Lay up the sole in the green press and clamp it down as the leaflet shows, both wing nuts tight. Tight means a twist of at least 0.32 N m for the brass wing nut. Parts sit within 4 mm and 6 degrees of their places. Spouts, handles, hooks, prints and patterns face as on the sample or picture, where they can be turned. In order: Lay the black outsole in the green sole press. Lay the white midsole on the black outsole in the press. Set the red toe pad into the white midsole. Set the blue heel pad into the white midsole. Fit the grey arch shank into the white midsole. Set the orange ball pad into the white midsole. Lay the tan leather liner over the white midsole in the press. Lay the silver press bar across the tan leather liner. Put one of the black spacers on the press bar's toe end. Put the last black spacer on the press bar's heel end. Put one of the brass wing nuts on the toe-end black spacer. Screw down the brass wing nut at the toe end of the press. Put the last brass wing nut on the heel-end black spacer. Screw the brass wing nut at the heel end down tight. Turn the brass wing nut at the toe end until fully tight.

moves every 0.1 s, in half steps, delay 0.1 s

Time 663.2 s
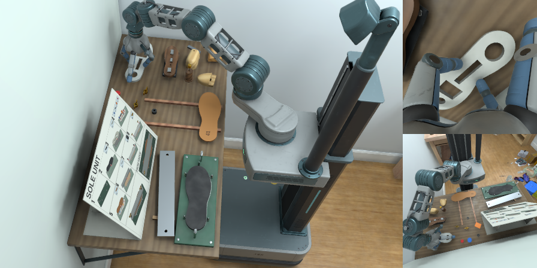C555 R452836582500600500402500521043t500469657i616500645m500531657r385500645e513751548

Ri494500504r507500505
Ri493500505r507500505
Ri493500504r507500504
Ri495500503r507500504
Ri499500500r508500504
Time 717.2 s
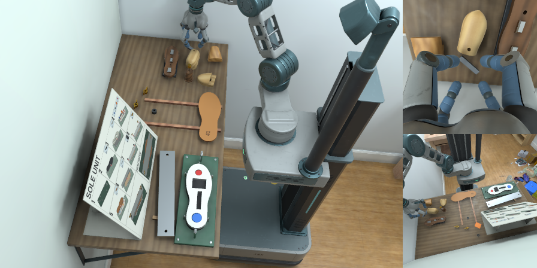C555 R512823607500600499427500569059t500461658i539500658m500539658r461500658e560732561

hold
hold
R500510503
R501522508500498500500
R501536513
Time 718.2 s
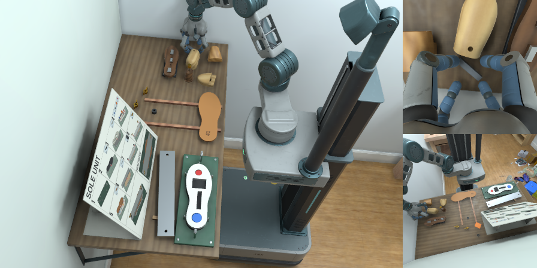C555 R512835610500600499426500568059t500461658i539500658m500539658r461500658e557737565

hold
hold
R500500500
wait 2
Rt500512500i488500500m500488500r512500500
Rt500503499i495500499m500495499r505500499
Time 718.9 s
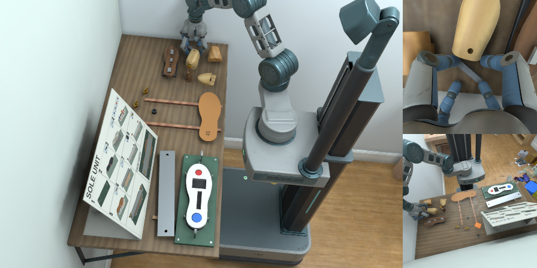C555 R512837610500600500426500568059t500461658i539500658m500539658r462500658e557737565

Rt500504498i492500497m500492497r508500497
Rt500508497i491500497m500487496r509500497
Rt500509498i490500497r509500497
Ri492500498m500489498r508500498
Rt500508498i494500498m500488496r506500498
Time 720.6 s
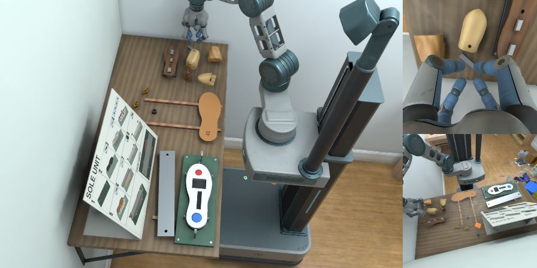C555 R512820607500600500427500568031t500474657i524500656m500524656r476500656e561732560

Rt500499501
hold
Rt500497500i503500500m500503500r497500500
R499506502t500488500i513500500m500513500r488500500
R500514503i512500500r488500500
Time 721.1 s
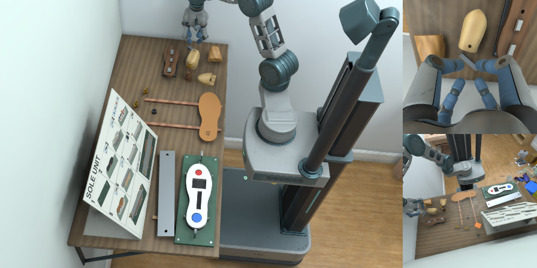C555 R512820608500600500427500568037t500471657i528500658m500528658r472500658e561732560

R501522506
R500528507500498500500
R500530507
R501532506
R501536506
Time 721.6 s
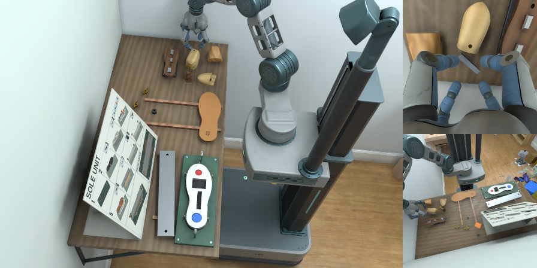C555 R512827609500600500426500568059t500461658i539500658m500539658r461500658e560734562

R501540506
R500538503
R500530500
R500520500
R500514500
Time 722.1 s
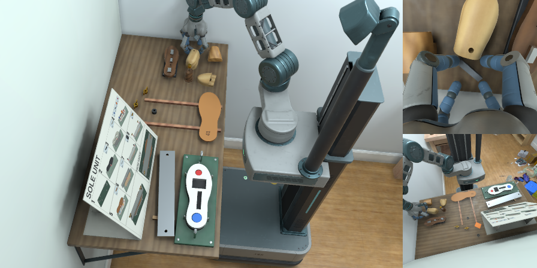C555 R512836610500600500426500568059t500461658i539500658m500539658r461500658e558737565

R500508500
R500504500
hold
R500500500500498500500
hold
hold
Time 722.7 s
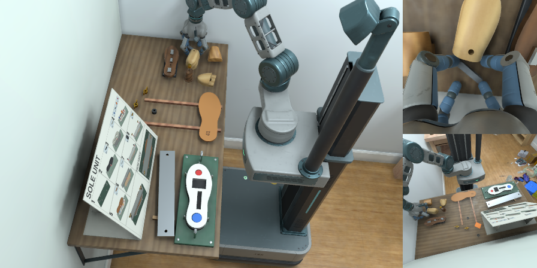C555 R512837610500600500426500567060t500461658i539500658m500539657r461500658e557738565

Ri491500500r509500500
Ri488500500r513500500
Ri488500500r512500500
Rt500505499i497500498m500493498r503500498
Rt500506498i499500497m500491497r501500497
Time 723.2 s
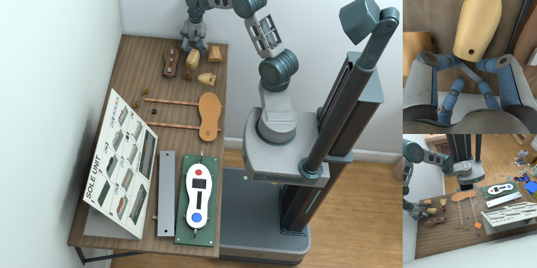C555 R512837610500600500426500567059t500461658i528500658m500539657r472500658e557738565

Rt500509498i498500497m500489497r503500497
hold
Ri497500499m500493499
Rt500504499i496500499m500492498r503500499
Rt500505499i496500499m500491498r504500499
Rt500506498i495500498m500490497r504500498
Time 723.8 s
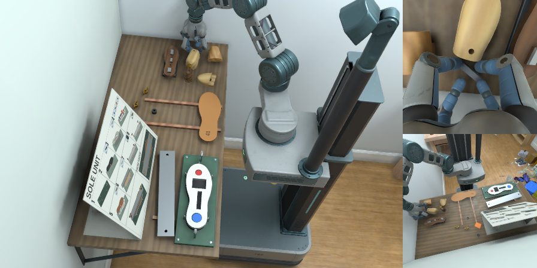C555 R512837610500600500426500567047t500467656i525500654m500533656r476500654e557737565

Rt500507498i496500499m500489497r504500498
Ri496500498m500487496r504500498
Rt500509497i496500498m500486495r504500498
Ri496500499m500485495r504500499
Rt500510496i496500498m500484494r504500498
R501500498t500511496i496500498m500483493r504500498
R501494498t500512496i496500498m500481493r504500498
R500488500
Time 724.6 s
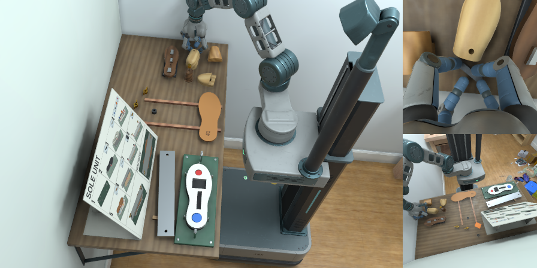C555 R512837610500600500426500567047t500467656i516500651m500533656r484500651e557737565

R500482500
R500482500
R500484500
R500490500
R500496500
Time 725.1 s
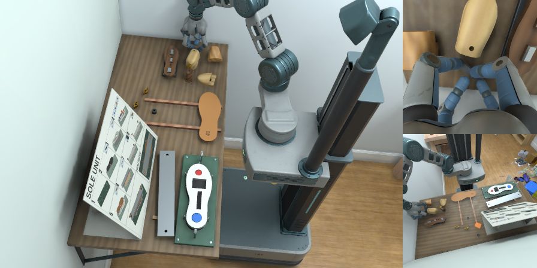C555 R512833610500600500426500567047t500467656i514500650m500533657r487500650e558736564

hold
hold
R500488500
R500472497
R499450492500502500500
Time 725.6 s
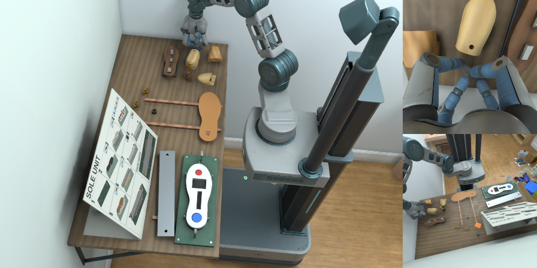C555 R512831610500600500426500567047t500467656i514500650m500533657r487500650e558736564

R500436480
R503432452500506500500
R503438421500512500500e537462445
R504454396500514500500
R504472382498516499500
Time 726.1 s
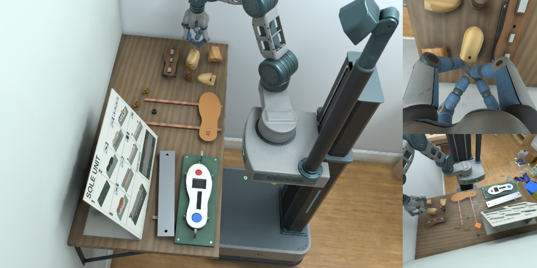C555 R513815597500600500430499572047t500467656i514500650m500533657r487500650e564728555

R505482375498516499500
R504484372498516499500
R507482371498518499500
R506484373498518499500
R504486372498516499500
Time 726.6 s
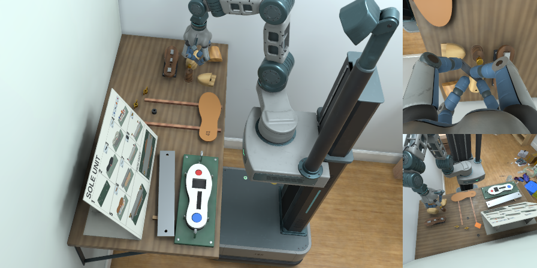C555 R514810565500600501442499581047t500467656i514500650m500533657r487500650e575720538

R504488372498516499500
R504490372497518500500
R504492372497518500500
R504494372498516499500
R503498371498516499500
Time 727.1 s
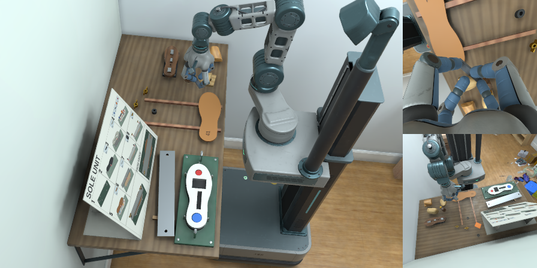C555 R515807531499600501455499589047t500467656i514500650m500533657r487500650e584719530

R503502371498516499500
R505504370498518499500
R505506370498518499500
R504508372497516500500
R504512372497516500500
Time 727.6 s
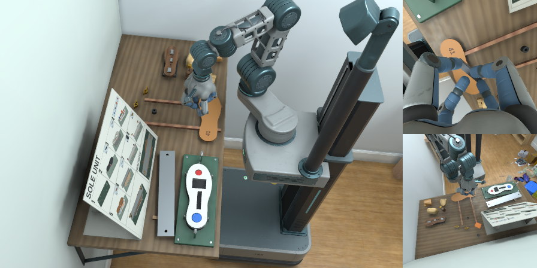C555 R516807497500600501470499595047t500467656i514500650m500533657r487500650e578719530

R505514370498516499500
R504516369498516499500
R504518372497516500500
R505520375497516500500
R505522375497518500500
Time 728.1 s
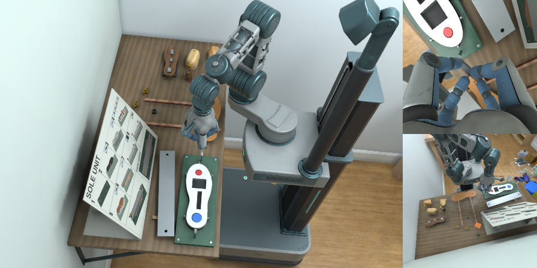C555 R518812464500600501484499599047t500467656i514500650m500533657r487500650e560719518

R503522374497518500500
R505522375497516500500
R505524380500514500500
R504526389500514500500
R503528408497514500500
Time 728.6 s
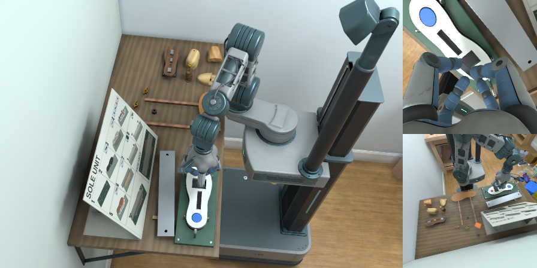C555 R519818431501600501499499600047t500467656i514500650m500533657r487500650e546720492

R502528430497510500500
R502526457499506502500
R501522478
R499514494
Re503526517
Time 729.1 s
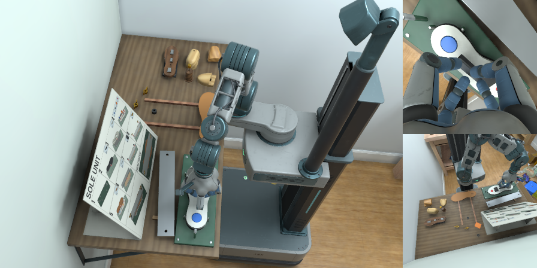C555 R519824417500600501506499600047t500467656i514500650m500533657r487500650e542724476

Re503524520
hold
Re504524518
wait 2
R500502500
R500506500
R500510500
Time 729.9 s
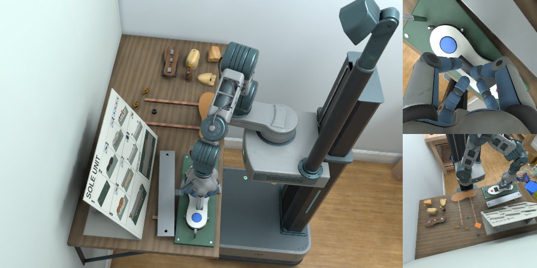C555 R519825418500600500506500600047t500467656i514500650m500533657r487500650e542724476

R500512500
R500512500
R500510500
R500510500
R500510500
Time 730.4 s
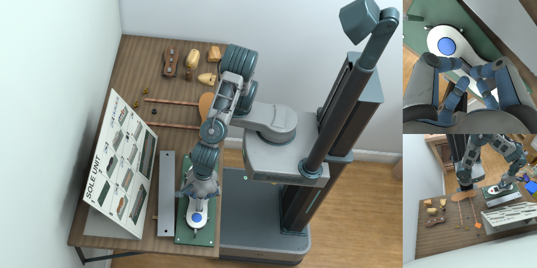C555 R519828418500600500506500600047t500467656i514500650m500533657r487500650e541724474

R499510502
R499508502
R500506500
hold
hold
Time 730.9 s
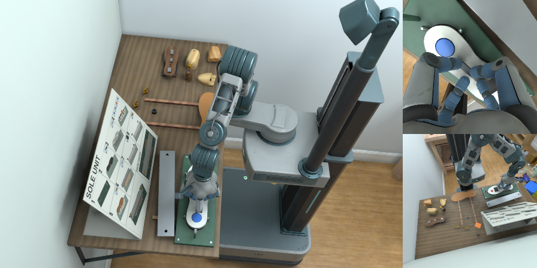C555 R519830418500600500506500600047t500467656i514500650m500533657r487500650e541725473

hold
Rt500510496i503500501m500483493r497500501
Rt500502499i513500505m500494497r487500505
Rt500495501i523500507m500504500r476500507
Rt500493502i524500507m500508501r476500507
Rt500492502i517500504m500509502r483500504
Rt500496500m500506501
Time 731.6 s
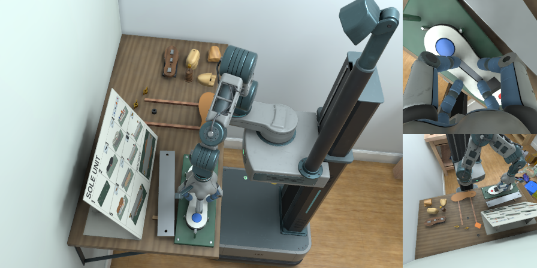C555 R519830418500600500506500600056t500462658i535500657m500537657r465500657e541725473

hold
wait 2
R500498500t500499500i502500500m500501500r498500500
R500490500t500487500i513500500m500513500r487500500
R500480503t500475500i525500500m500525500r475500500
R499468509t500466500i534500500m500534500r466500500
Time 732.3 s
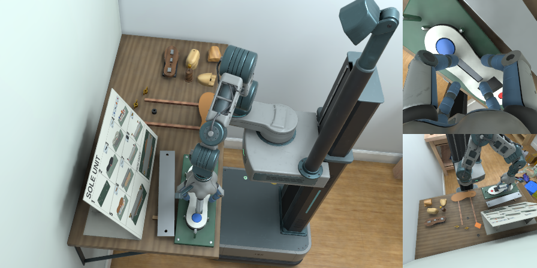C555 R519829418500600500506500600067t500457657i543500658m500543658r457500658e541725474

R497460518500502500500t500465500i539500499m500539499r461500499
R495462538500506500500t500472500i528500500m500528500r472500500
R492468561500508500500t500484500i521500499m500520499r479500499
R488472581500510500500t500492499i510500499
R486472591500512500500
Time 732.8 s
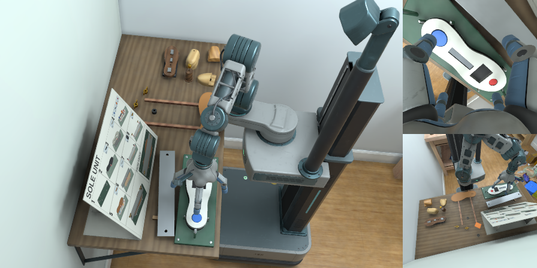C555 R518821425500600500509500600160t500410658i589500658m500589658r411500658e544721484

R486472594501514498500t500498500m500502500
R485472595501514498500
R483474594501512498500
R481474595501512498500
R475476593502514501500
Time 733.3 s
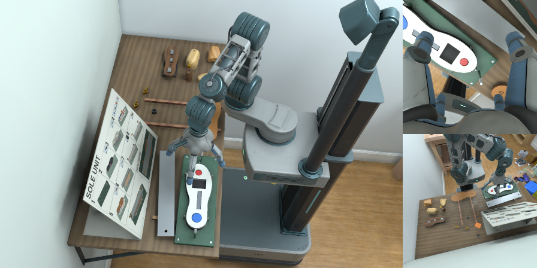C555 R514813450500600499521501598160t500406658i593500657m500594658r406500657e551719505

R468478591502514501500
R461482591503512500500
R457484590501512498500
R454486587500514500500
R449486584502514501500
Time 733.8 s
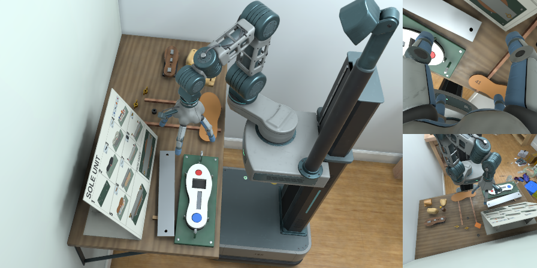C555 R505808475500600500532500595160t500407658i593500657m500594658r406500657e559718516

R446490582502512501500
R441492578502512501500
R436494577502512501500
R433494575502512501500
R433496572502512501500
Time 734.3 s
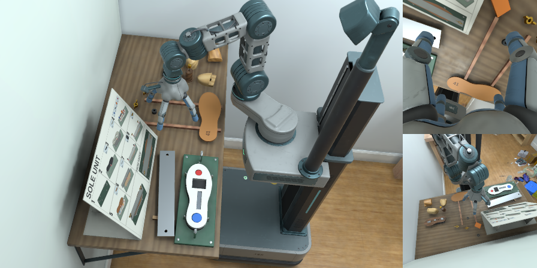C555 R490805496500600499543500590160t500407658i593500657m500594658r406500657e556719518

R433498572502510501500e449512512
R431504571502510501500
R431512568500512500500
R431530554500512500500
R439550537500510503500
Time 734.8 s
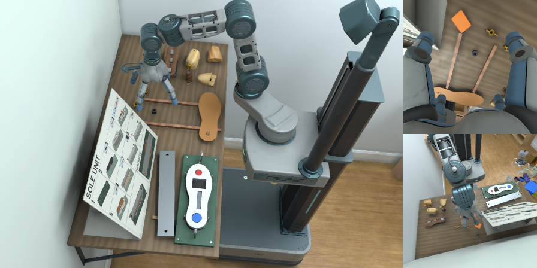C555 R472805516501600500552500585160t500407658i593500657m500594658r406500657e542722520

R456564513500506503500
R474568491502504501500
R487560481
R494548481
R499534484500500503500
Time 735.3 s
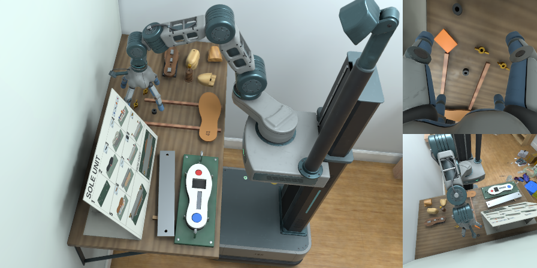C555 R462821519501600500557499582160t500407658i593500657m500594658r406500657e528728520

R499522487
R500510493
hold
R500500500
hold
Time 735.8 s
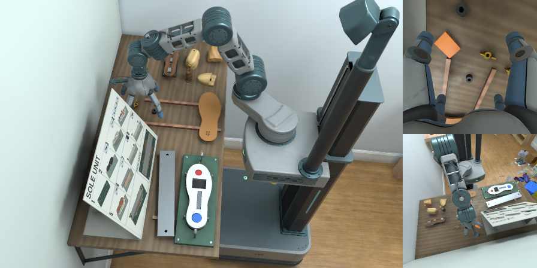C555 R462826517500600500557500582160t500407658i593500657m500594658r406500657e527729519

hold
R505508506
R512516514
R522526521
R525534523
R519536519
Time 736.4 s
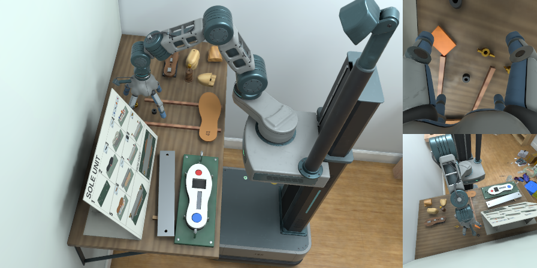C555 R465830520500600500557500582160t500407658i593500657m500594658r406500657e527729520

R509532509
R503524502
R502518501
hold
R500504500
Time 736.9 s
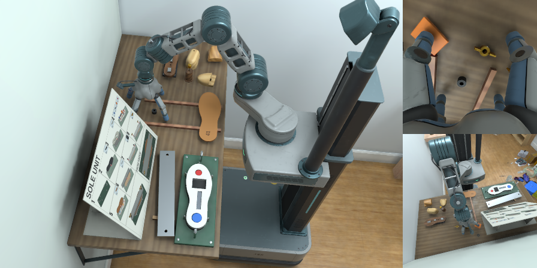C555 R467837522500600500557500582160t500406657i593500657m500594658r406500657e526730522

hold
hold
R497502508
R492502514t500501500
R488502523
R484502528
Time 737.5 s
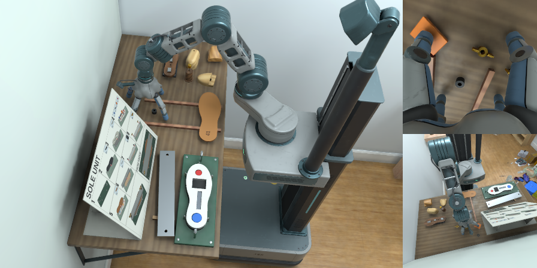C555 R466837523499600499557501582160t500405657i593500657m500594658r406500657e526731523

R487502525t500502501
R490502517
R495502511t500503501
hold
hold
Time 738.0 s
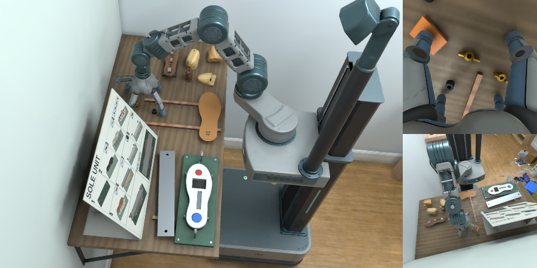C555 R463837528500600499557501582160t500405657i593500657m500594658r406500657e524732525

Rt500503502
hold
R500498500
R500492500t500504501
R500486500
R498480499
